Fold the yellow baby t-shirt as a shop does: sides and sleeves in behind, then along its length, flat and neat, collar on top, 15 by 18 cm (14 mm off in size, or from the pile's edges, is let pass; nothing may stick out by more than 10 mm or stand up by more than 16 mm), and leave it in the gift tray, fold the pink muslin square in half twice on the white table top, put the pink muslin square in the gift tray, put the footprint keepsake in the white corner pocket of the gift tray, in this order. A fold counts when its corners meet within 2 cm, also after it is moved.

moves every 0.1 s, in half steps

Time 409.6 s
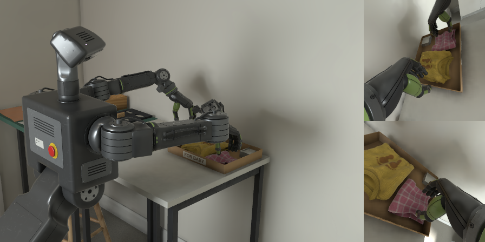C518 R548671682503600499573498569054t515513624i521581625m504581625r487582622l472584609e528616589 L505659728500600500401500517030t515476625i521430626m504431626r487430622l473428609e417616697

R493472485e509482488
R494474483
R494474483501498502500
R493478485
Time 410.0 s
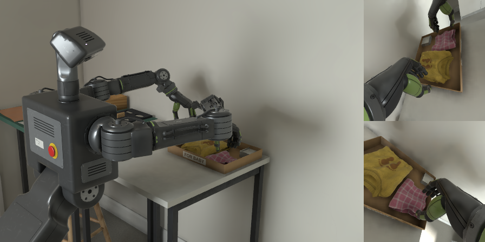C518 R547666679502600500572499569054t515513624i521581625m504581625r487582622l472584609e530612585 L505659728500600500401500517030t515476625i521430626m504431626r487430622l473428609e417616697

R495478484501498502500
R494480483
R494482483498498501500
R493484485499496503500
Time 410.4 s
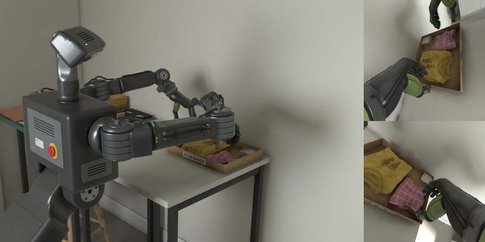C518 R546662676501600500571499570054t515513624i521581625m504581625r487582622l472584609e532610582 L505659728500600500401500517030t515476625i521430626m504431626r487430622l473428609e417616697

R496486486
R496490486
R496492490
hold
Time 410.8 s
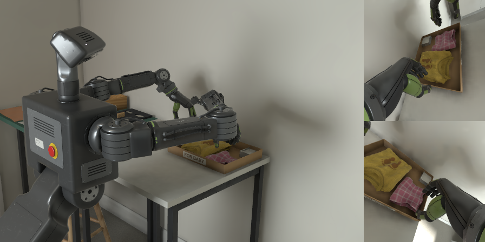C518 R545660674500600500571500571054t515513624i521581625m504581625r487582622l472584609e533609579 L505659728500600500401500517030t515476625i521430626m504431626r487430622l473428609e417616697

hold
hold
R506498494500504500500
R514498492500510500500
R520498487500516500500
